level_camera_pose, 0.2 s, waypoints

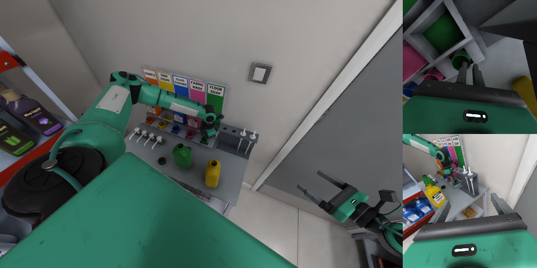R 394 489 195, -44 30 85, 89 1 46, 100. L 36 675 531, 0 100 1, 39 1 -92, 14. Base. Camera 739, 0 76 65, 100 0 0
R598622299456530585589501546100 L509669383500600501539501408014 B500500500

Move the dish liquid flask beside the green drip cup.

L516669382500600501534501406014 B500500520
